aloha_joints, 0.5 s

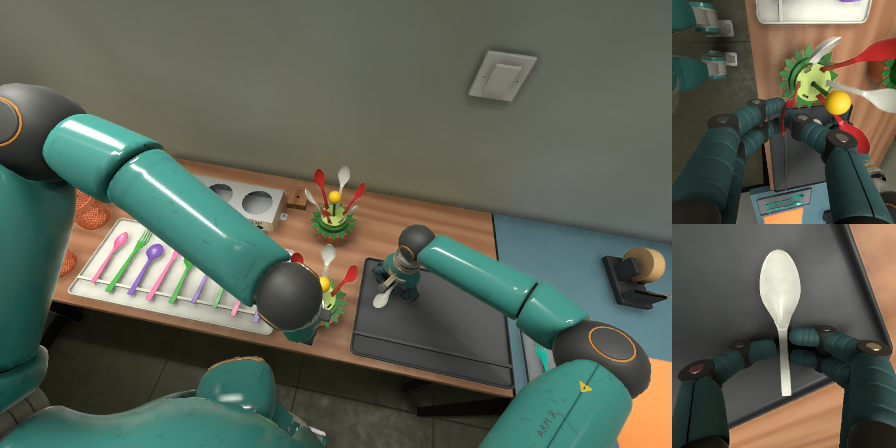R joints 90 62 -90 101 90 -70 -3, 470 -212 855, -1 0 -100, 49 87 0, 12, tips 0 -16 130, 12 13 131, -12 13 131. L joints 133 34 -88 121 -74 70 111, 293 -49 1041, 19 -1 -98, 98 -1 19, 0, tips 0 4 145, 12 -7 146, -12 -5 146. Torso joints 471. Base. Camera 149 -108 1588, 54 10 -84, 25 -97 5
[2.319, 0.588, -1.541, 2.111, -1.296, 1.229, 1.934, 0.00, 0.000, 0.004, 0.145, 0.012, -0.007, 0.146, -0.012, -0.005, 0.146, 1.569, 1.077, -1.567, 1.755, 1.577, -1.219, -0.050, 0.09, 0.000, -0.016, 0.130, 0.012, 0.013, 0.131, -0.012, 0.013, 0.131, 0.471, 0.000, 0.000, 0.000]

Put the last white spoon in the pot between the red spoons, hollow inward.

[2.291, 0.578, -1.570, 2.106, -1.340, 1.210, 1.935, 0.00, 0.000, -0.017, 0.133, 0.012, 0.011, 0.137, -0.012, 0.013, 0.137, 1.570, 1.077, -1.567, 1.755, 1.577, -1.220, -0.050, 0.01, 0.000, -0.013, 0.129, 0.012, 0.009, 0.130, -0.012, 0.008, 0.130, 0.471, 0.000, 0.000, 0.000]
